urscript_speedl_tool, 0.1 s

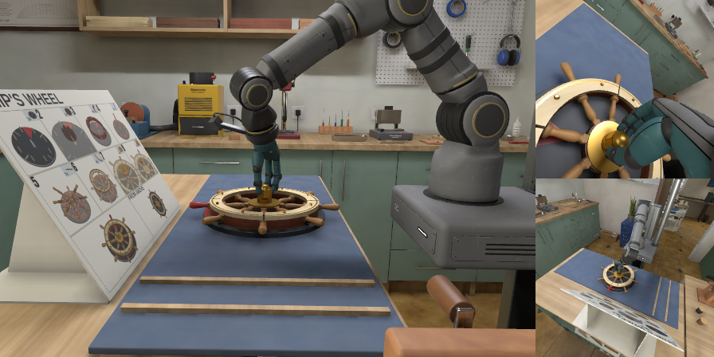R -5 197 807, -7 99 -12, 47 14 87, 23, tips 14 21 104, 17 57 105, 3 57 105. Base. Camera 268, 0 21 98, 100 -1 0

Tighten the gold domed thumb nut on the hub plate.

speedl(in_tool([0.000, 0.000, 0.000, -0.03, 0.21, 1.77]), a=5)
rq_move(230)
set_thumb([0.000, 0.000, 0.000])
set_index([0.000, 0.000, 0.000])
set_middle([0.000, 0.000, 0.000])
set_base([0.000, 0.000, 0.00])
